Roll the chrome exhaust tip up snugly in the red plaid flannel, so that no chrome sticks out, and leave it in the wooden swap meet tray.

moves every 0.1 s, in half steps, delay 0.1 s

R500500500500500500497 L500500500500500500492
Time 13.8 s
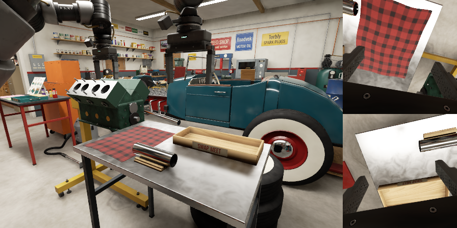C514 R511510376500600500416500554110e493441315 L427510452500600500416500554110e381453407

R496506505500494500500 L497506495500506500500
R489516512500486500488e493496504 L489514486500512500470
R477534524500474500500e493500512 L477528472498526501500e422468541
R462550536500460500500 L467540457500542500500e400460545
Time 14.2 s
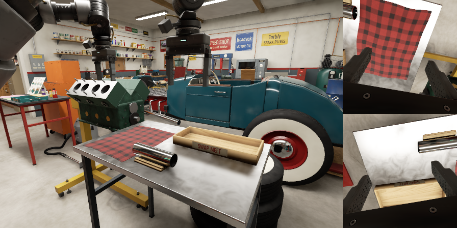C514 R509513378500600500411500546098e492441317 L425513450499600500421500561080e374450412

R452566547500446500489 L461552439500554500474e395468544
R447578555500438500500e512538549 L457560430499562498500e407482543
R446588561500432500495e510546560 L455568422499570498464e419496540
R445588562501430502500e510554565 L453572423500570500500
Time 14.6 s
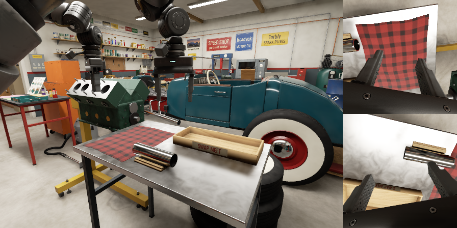C514 R499529389500600499400500505082e494448327 L416525436500600500454500589040e354446421

R441588564503430501500e501554568 L449572421498570501500
R441588564502430499500e496560571 L448572422498570501500
R443588560502430499500e489560571 L448572422498572501500
R449586554500434500500 L450570425498570501500
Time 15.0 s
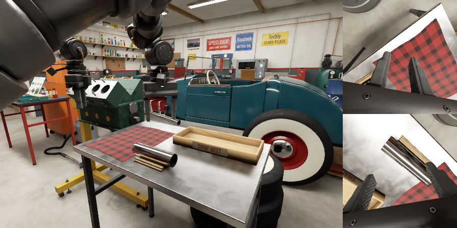C514 R487547402500600500410500456082e493460342 L406540420500600501502499600030e346448426

R459586543501436502500 L453570426498570501500
R475586528501442502500e499558543 L456570431498570501500
R488576515501452502500e508554528 L464566444498568501500
R496558505502466499500 L479560464500564500500
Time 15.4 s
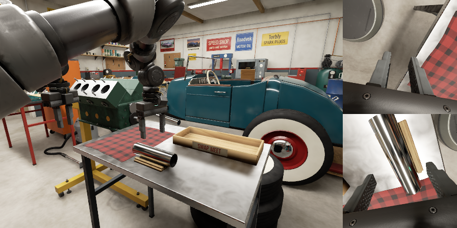C514 R481564409499600499436499423082e491471351 L397554407500600500550500587030e348453430

R500536500502480499500 L491550482500554500500
L496534493500538500500
R499502498500498500500 L497518499500522500500
R500498500 L500506500
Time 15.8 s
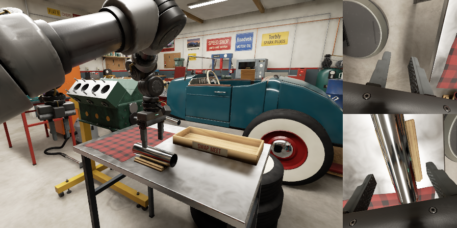C514 R481569409500600500443500418082e492473352 L396562404500600500573500568030e352458432

hold
hold
hold
R498514501
R498530501
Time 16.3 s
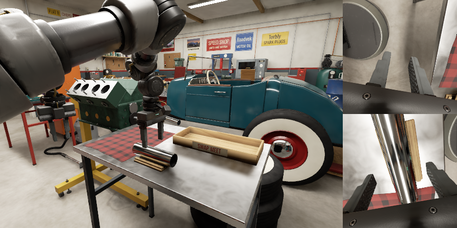C514 R481569409500600500443500418082e492474353 L396562404500600500574500568030e352458432

R498552501e512546511
R501562502e515556512
R501558502
R500542500
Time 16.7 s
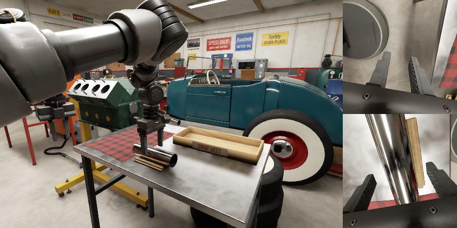C514 R481580409500600500443500418082e494484355 L396562404500600500574500568030e352458432

R499520498
hold
R500500500
R500500500500500500460
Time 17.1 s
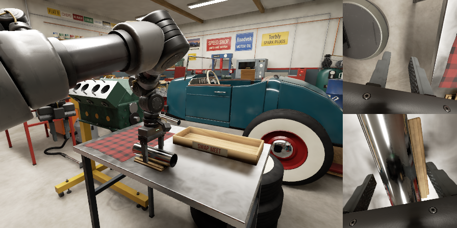C514 R481584409500600500443500418082e494486356 L396562404500600500573500568030e352458432

R500500500500500500460
R500498500500500500460
R500500500500500500460
R500500500500500500460
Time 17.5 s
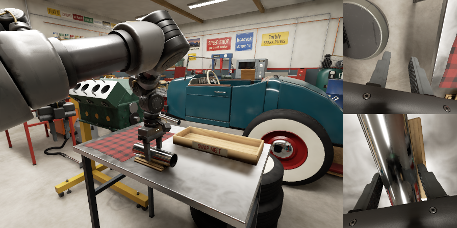C514 R481584409500600500443500418052e494486356 L396562404500600500573500568030e352458432

R500500500500500500490
R500496500500500500490
R500484500500500500490
R500462500
R499432498
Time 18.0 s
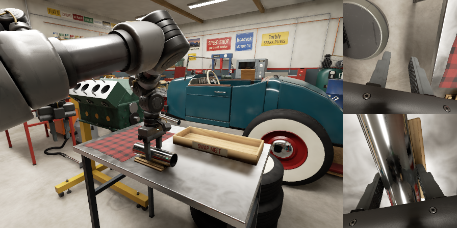C514 R481582409500600500443500418052e494484355 L396562404500600500573500568030e352458432

R499412498
R499422498
R498444501
R501472502
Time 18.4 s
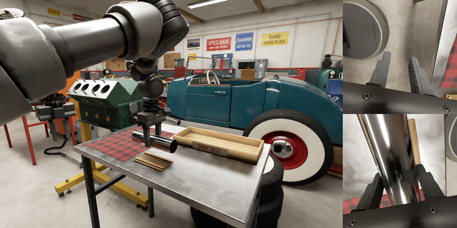C514 R481567409500600500443500418052e493475352 L396562404500600500573500568030e352458432

hold
hold
hold
R499498498 B501500501
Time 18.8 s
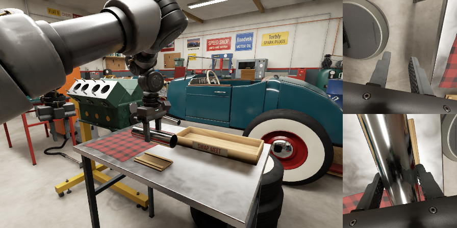C514 R481565409500600500443500418052e493474352 L396562404500600500573500568030e352458432

B508500505
B521500513
B535501523
R501504509 L501504509 B547501531
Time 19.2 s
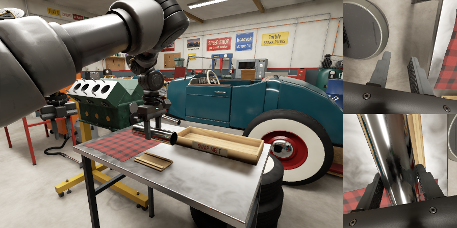C514 R481564419500600501446500416052e495474363 L396562411500600501571499571030e351458438

B556502535
R498500505 B558502537
B556502536
B549501530
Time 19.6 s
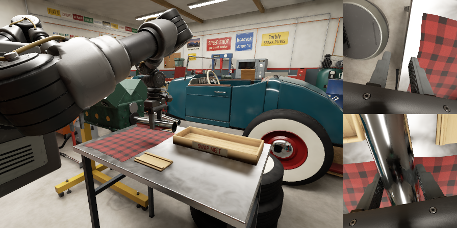C514 R480566454500600499456499410052e500474399 L397562437500600500563500578030e349458457

L498498495500500500500 B540501525
B526501518
R501494493 L500498494 B511500508
hold
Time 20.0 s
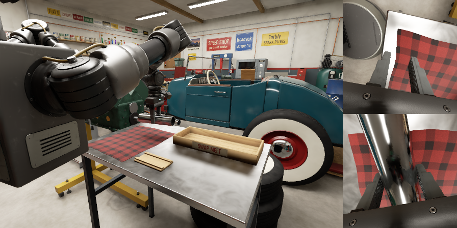C514 R478566471500600499461499408052e501474416 L396563449500600499558500581030e347458466

hold
hold
hold
hold
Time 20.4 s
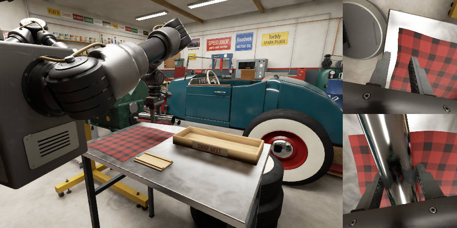C514 R478565470500600500460500408052e502474416 L396562448500600500558500581030e347458466

R497498499
hold
hold
hold
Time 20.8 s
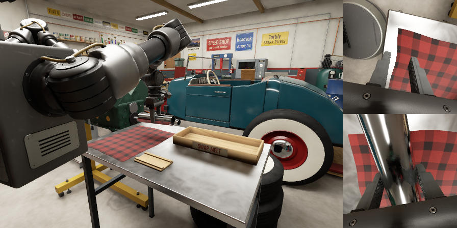C514 R478565469500600500460500408052e501474416 L396562447500600500558500581030e347458466

hold
R486502497500502500500
R471506492500506500500 L501502497
R443514486500514500500 L507512497
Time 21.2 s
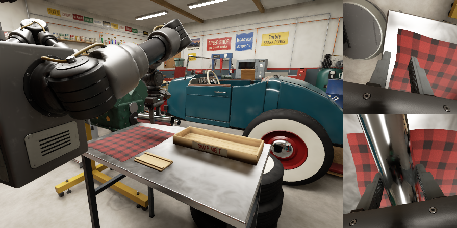C514 R476566469500600500459500409052e501475416 L396562448500600500558500581030e347458466

R422522481500518500500 L514528497
R407530476500520500500 L528554496
R403534475500520500500 L541576495
R410540477500518500500 L545584493
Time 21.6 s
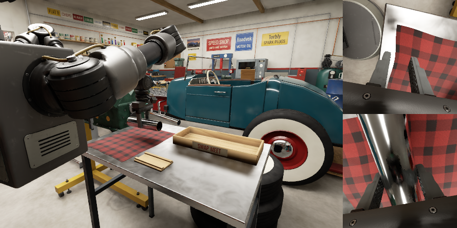C514 R458572465500600500446500416052e495479421 L401572447500600500558500581030e356467469

R422544481500512500500e458530529 L538580494e562564510
R436548484e464530524 L522566496e542552508
R450548487e471534520 L507552497e523542508
R473538491e484528513 L499536498
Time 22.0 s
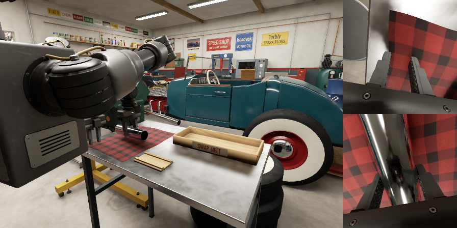C514 R444582461501600500442500419052e487486427 L407587446500600500558500581030e366479471

R490528497e494520507 L500524500
R499512498e501510502
R500504500e500500500 L500510500
hold
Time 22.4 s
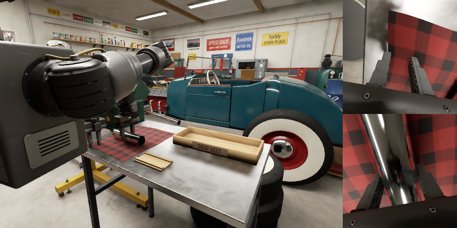C514 R443586461500600500442500419052e486489428 L407589446500600500558500581030e366480471

R501500502
hold
R501502502500502500516 L500508500
R501500502
hold
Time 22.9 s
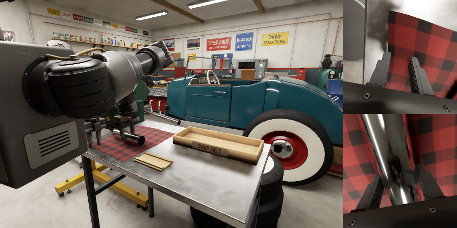C514 R443586461500600500441500419054e486489428 L407589446500600500558500581030e366480471

R500498500
R506490498
R512476493
R519454482
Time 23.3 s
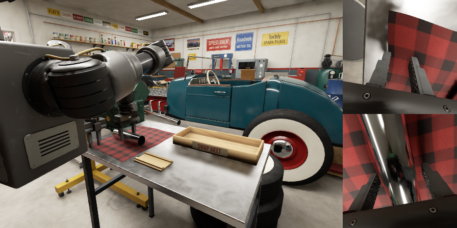C514 R444584460501600500441500419068e487487427 L407589446500600500558500581030e366480471

R528432468
R519436443500500500487
R495470416e529468476
R477500395498500501476
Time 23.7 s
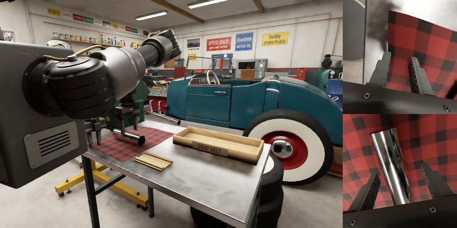C514 R446573449500600501441501419068e495479421 L407589446500600500558500581030e366480471

R469514392
R473526401498500501481
R478544416
R486558437498500501495
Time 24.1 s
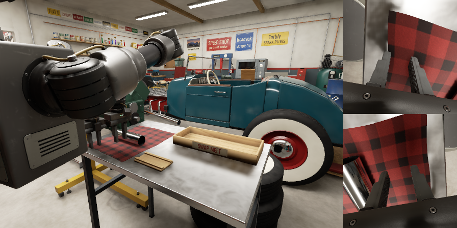C514 R441578429500600501441501419035e495482422 L407589446500600500558500581030e366480471

R493564455e484548519
R496554474
R499536487
R501520497
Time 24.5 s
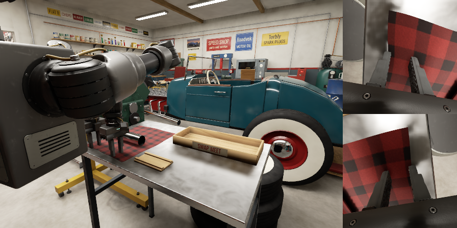C514 R440589422500600500441500419030e493490425 L407589446500600500558500581030e366480471

R501508504 L501508502
R501508504500500500490 L501508502500500500490
R504508505500500500490 L501508504500500500490
R504506505500500500490 L504508505500500500490
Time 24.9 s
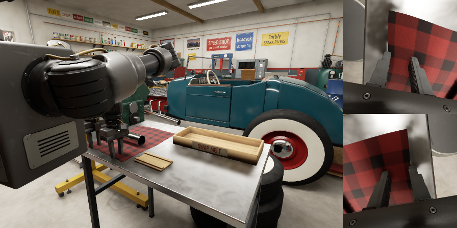C514 R440589422500600500441500419023e494491425 L407589446500600500558500581024e366480471

R504508505500500500490 L504508505500500500490
R504508505500500500490 L501508504500500500490
R504508505500500500490 L501508504500500500490
R504508505499500498494 L501508504500500500494
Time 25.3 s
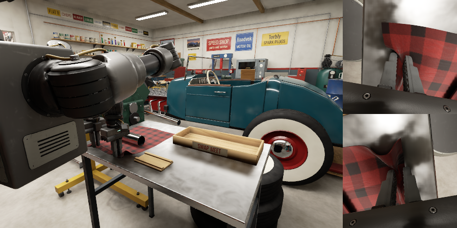C514 R440589422499600500441500419011e494491425 L407589446500600500559500581012e367480471

R504508505499500498495 L502508506500500500494
R504498505 L500498506
R504484505 L500484506
R505468507500500500495 L503468507
